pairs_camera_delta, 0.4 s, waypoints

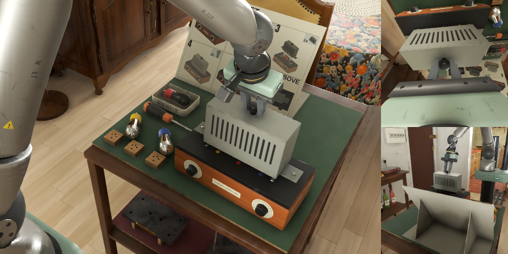R 140 -44 867, 16 52 84, -81 -41 42, 25. Camera 794, 3 -74 -67

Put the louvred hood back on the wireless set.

position x=+3 y=+8 z=+4 rotation rx=-0.1 ry=+0.3 rz=-0.3 grip=-25
